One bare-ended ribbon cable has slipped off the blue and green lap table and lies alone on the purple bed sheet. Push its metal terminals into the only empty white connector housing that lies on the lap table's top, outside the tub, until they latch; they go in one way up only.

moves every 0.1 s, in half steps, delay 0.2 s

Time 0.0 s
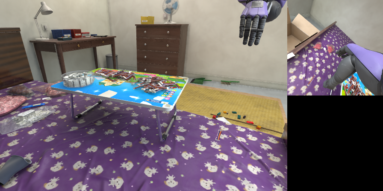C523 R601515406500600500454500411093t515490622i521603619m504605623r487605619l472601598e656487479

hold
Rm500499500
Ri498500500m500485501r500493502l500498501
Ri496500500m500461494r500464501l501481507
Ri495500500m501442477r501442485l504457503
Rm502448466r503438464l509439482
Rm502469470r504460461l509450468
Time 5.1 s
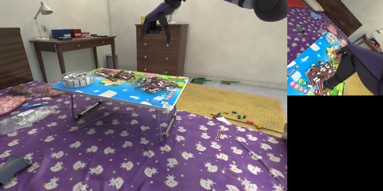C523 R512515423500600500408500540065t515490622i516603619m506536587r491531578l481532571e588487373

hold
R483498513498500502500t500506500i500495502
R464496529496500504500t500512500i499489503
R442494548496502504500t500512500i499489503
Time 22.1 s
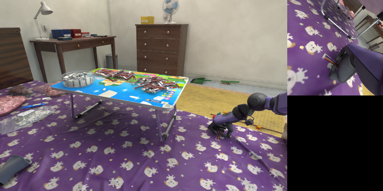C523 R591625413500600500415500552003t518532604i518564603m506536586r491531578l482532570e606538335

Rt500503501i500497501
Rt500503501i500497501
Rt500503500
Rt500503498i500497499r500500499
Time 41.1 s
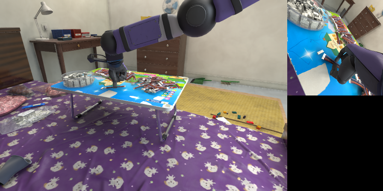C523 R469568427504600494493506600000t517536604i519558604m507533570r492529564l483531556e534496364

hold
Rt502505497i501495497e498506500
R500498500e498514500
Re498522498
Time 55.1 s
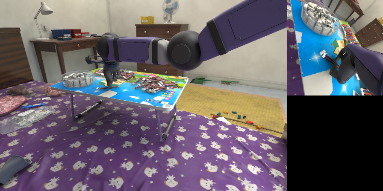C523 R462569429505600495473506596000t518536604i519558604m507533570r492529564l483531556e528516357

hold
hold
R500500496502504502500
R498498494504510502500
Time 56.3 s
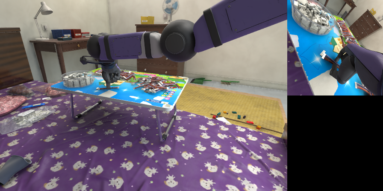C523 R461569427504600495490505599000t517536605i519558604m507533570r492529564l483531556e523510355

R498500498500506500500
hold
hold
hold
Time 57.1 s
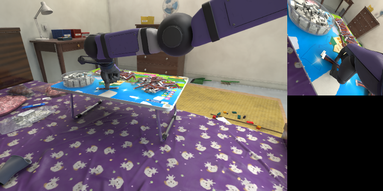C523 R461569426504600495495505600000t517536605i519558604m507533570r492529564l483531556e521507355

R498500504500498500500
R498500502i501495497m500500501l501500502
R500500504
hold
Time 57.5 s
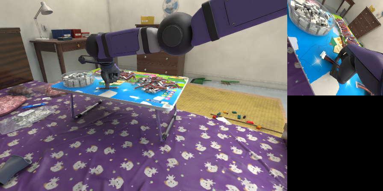C523 R461569427504600494493506600000t517536604i519558604m507533570r492529564l483531556e521506356

R500500504
hold
R500500502
R498498502t500499502i500503502m499502512r499501510l499501510
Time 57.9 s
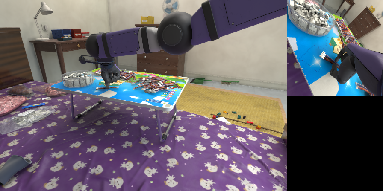C523 R461569428504600494493506600000t518538603i519556603m507532571r492529564l483531557e521506356

R498498504t499498501i499504502
R498500504t499498502
Rr500501503l500501504
Rm500501503r500501503l500501503
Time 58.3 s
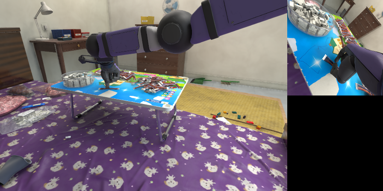C523 R460569429504600494493506600000t517539603i519557603m506534581r492530573l482532565e521505357

Rm500501503r500501503
Rm500501503
R500498500t501497500i500503501m500501502l500500501
R500490500m500501502l500500502
R500478500t500495500i499504501l500500502
R498454506t500493502i499505501m500501501
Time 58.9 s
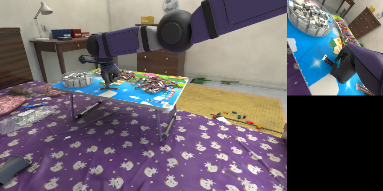C523 R460569429504600494493506600000t517538604i519559604m506535585r491531578l482533569e521505357

R497436510t500494501
R497450510t500497499
R498480504
Rt500500499i500501500
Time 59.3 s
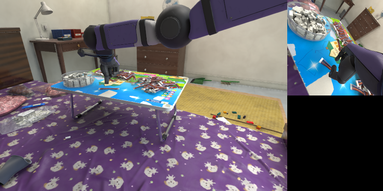C523 R460561430504600494493506600004t518531605i518564605m506536587r491531578l482533570e520501357

R500500498
hold
hold
Rt500497504i499504505
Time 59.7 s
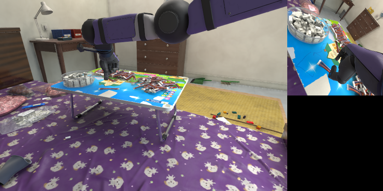C523 R460558430504600494493506600006t518530604i518565605m506537587r491531578l482533570e519499358

Rt501487512i497516513
Rt501474517i497530514
Rt500467514i499530509
Rt498473507i500523501
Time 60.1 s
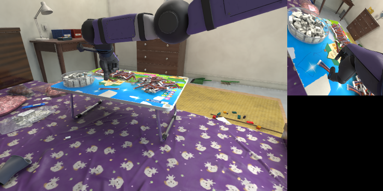C523 R460558430504600494493506600018t518523612i516575614m506537587r491531578l482533570e519499358

Rt499483501
Rt498492500
Rt498497500
R500500500500498500500t498504500i500497501
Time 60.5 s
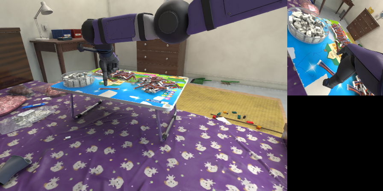C523 R460558430504600494493506600063t517492622i515603619m506537587r491531578l482533570e519499358

R498500500500484500500t499512500i500489503
R498500502500470502500
R500502500500464502500t500510499i500490502
R500502502502462502500t500510500i500492502
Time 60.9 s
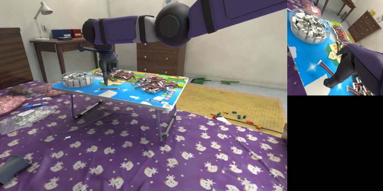C523 R459558430504600495486506599054t515497623i515597620m506537587r491531578l482533570e520501358

R496500500502462502500t500511500i500493501
R498500500500462502500t500510500i500489501
R498500500500462502500i500484501
R498500502500462502500t500505500i500491501
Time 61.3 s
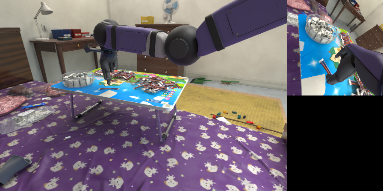C523 R459558430504600496461505592037t515510622i515587623m506536587r491531578l482533570e526513358

R498500500500462502500t500504500i500495500
R498500502500464504500t499505500i499497500
R498500502500466504500t500506500
R500500500500470502500t500500499i500492499m500500499
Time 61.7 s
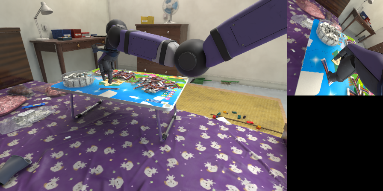C523 R458558430504600498437505578024t515516622i516575623m506537587r491531578l482533570e533521360

R500500500500472502500t500497500i500499500m500500499
R498498500500474502500t500503500m500499500
R500502500500474502500t501514497i502489498m500499498r500499498l501500499
R496502500500470504500t500503500i500501500m500500501r500500499l500500501
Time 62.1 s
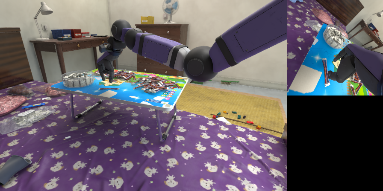C523 R458558431504600499422503563021t515518622i515570623m506537586r491531578l482533570e541526364

R494502500498466504500t500501500r499500500
R496500502498464504500r500500501
R496500502498462502500
R496500500498462502500
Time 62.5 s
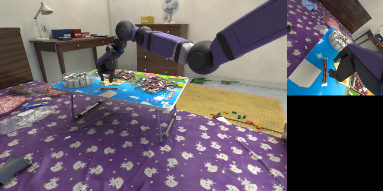C523 R458558430503600500410502544015t515524622i515570623m506536587r491531578l482532570e545523372

R496498500498462504500r500500499
R496498502498462504500
R496500502500462502500
R496498502500470502500
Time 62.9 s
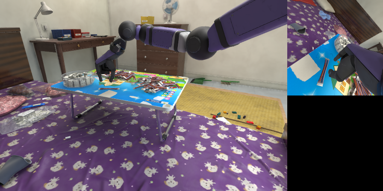C523 R457558430501600500402501519016t515523622i515572623m506536587r491531579l482532571e545514381

hold
hold
R502502498500500500500
hold
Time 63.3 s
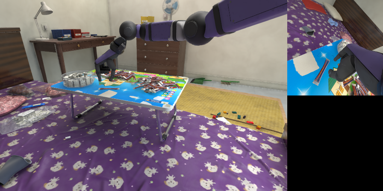C523 R456558431500600500400500502016t515523622i515572623m506536587r491531578l482532571e544504386

hold
R501518486
R502534474500498500500
R502538476
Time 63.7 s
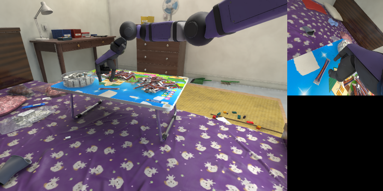C523 R457558431500600500400500502016t515523622i515572623m506536587r491531578l482532571e544504386

R499522492
R498512502
R500510502
R502508498
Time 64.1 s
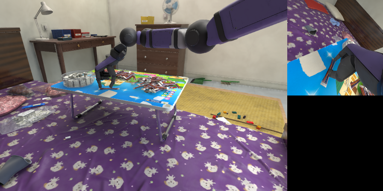C523 R457564427500600500400500501016t515523622i515572623m506536587r491531578l482532571e545510383

hold
hold
R502506498500508500500
R502506496500516500500
R505506492498522500500t499499501
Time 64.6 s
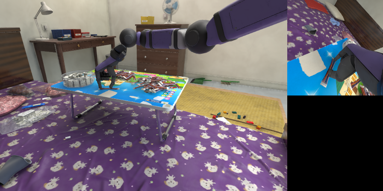C523 R457565427500600500400500501016t515523622i515572623m506536587r491531578l482532571e545510383

R507506490498526500500
R507506492500530500500
R505506490500534500500
R505506490500534500500t502498501
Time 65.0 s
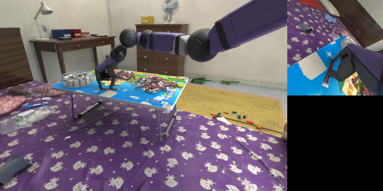C523 R457565427500600500401500515015t514524622i515572623m506536587r491531578l482532571e546517379

R505506490500536500500
R505506490500536500500t502498501
R505506488500536500500
R503506490500536500500
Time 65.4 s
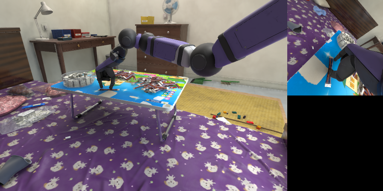C523 R458565426500600500407500537015t514524622i515572623m506536587r491531578l482532571e548526372

R503506490500534500500t502498500
R503506490502532500500
R505506492502530500500
R502506494502526500500
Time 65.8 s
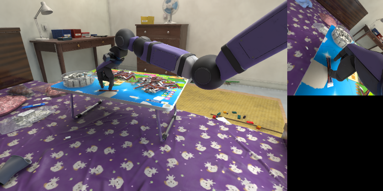C523 R458565424500600499419501559016t515523622i515572623m506536587r491531578l482532571e547532362

R502506496500520500500
R502506496500512498500
Rt500499501
Rt499499501
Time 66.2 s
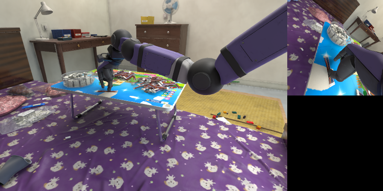C523 R458565423499600499431500572017t516522622i515572623m506536587r491531578l482532571e542533356

hold
R504506496502500500500
R513506491504500504500t499499500
R527504484507498509500
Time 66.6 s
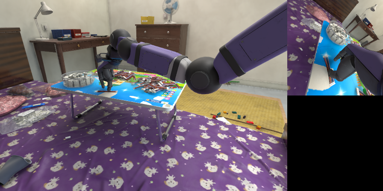C523 R458565423500600500432500574016t516523622i515572623m506536587r491531578l482532571e541532355

R546504475513498513500
R559502468517496515500t498497500
R563502463519496517500
R565502463519496517500t498496501
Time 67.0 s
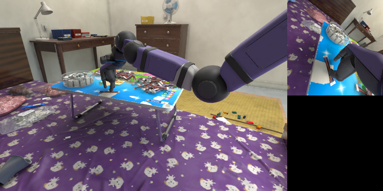C523 R463564421495600505432493573015t516525622i515572623m506536587r491531578l482532571e547539351

R565502463519496517500t499495501
R565502463519496517500
R563502463519496517500t499494501
R561502465517496517500
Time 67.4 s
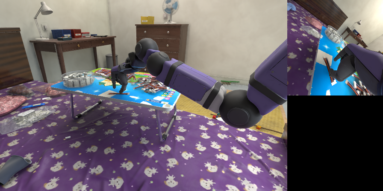C523 R474564414482597517432475569014t515525621i515572623m506536587r491531578l482532571e564551341

R550502472515496515500t499493502
R536504479511496511500
R519504487t499492502
hold
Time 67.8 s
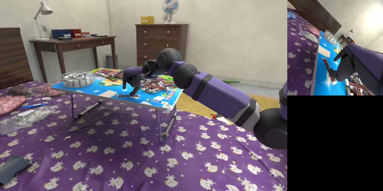C523 R486563408471591528434459563014t515525621i515572623m506536587r491531578l482532571e581558331

hold
Rt499492501
R504506498t499492501
R515506493t499491501
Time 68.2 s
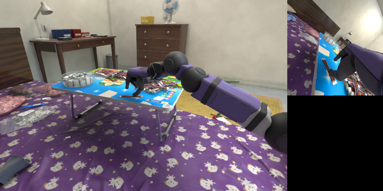C523 R488562407468590530434456561015t515524622i515572623m506536587r491531578l482532571e585559329

R529508486
R548508476t500492501
R561508469
R569508465
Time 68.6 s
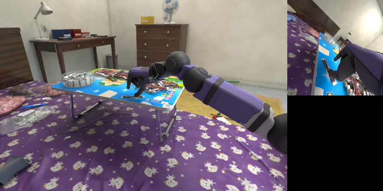C523 R490562405468590530434456561016t515523622i515572623m506536587r491531578l482532571e587560327

R569508465
R569506465
R569506465
R569508463
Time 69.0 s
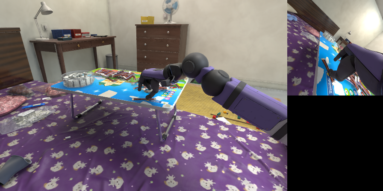C523 R502562399468590530434456561015t516524622i515572623m506536587r491531578l482532571e598560319

R565508465
R554508472t498491501
R540506481
R521506490
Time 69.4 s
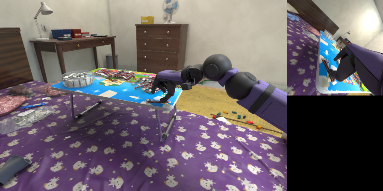C523 R516562392468590530434456561015t516524622i515572623m506536587r491531578l482532571e608559309

hold
hold
R502508500t499491502
hold
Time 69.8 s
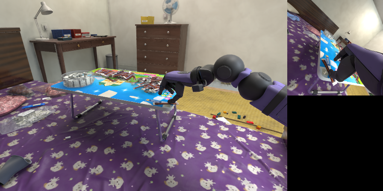C523 R521562390468590530434456561016t515523622i515572623m506536587r491531578l482532571e611558304

hold
R506508496
R508508495
R508506497
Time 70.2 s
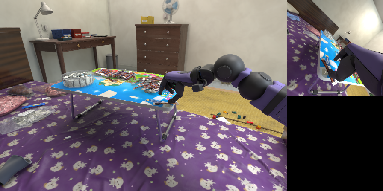C523 R521562390468590530434456561016t515523622i515572623m506536587r491531578l482532571e611558304

R504504498
R502498500
R502492500t499496501i500498500
R502482500t501506498i501493499m500499498r500500498l501500499
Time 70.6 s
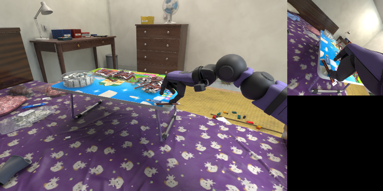C523 R522562389468590530434456561017t515522623i515572623m506536587r491531578l482532571e611558303

R500472500t501515496i501487498m500498496r500499496l501499497
R498472502t503524493i503479495m500498496l502499496
R500478500t500501500i499503500m500501501r500500501l500500501
Rt500502500i500501500m500501502r500500501l500501502
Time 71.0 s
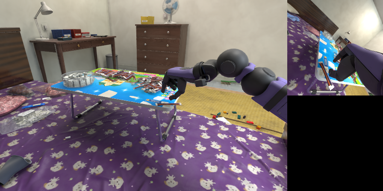C523 R522558389468590530434457561006t515528621i516563622m506535585r491531576l482532569e610558304

R500496500t501508497i501494498m500500498r500500497l501500499
Rt500498501i500505501m500500501r500500501l500501502
Rt500505499i500497500m500499498r500500498l501500499
Rt499489504i498512503m500501503r500501502l500501502
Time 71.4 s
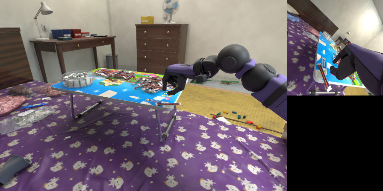C523 R522556389468590530434457561000t516538618i517556620m506535584r492531576l482532568e609559305

Rl500500502 B500496505
B499490515
B499482527
B498474538
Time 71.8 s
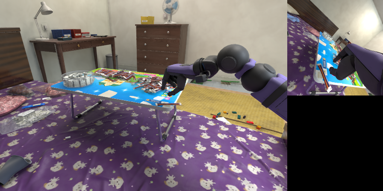C523 R521556389468590529434457561007t516529622i515566623m506536586r492532578l482532570e609559306

B496466549
B494460558
B492454566
B489449573
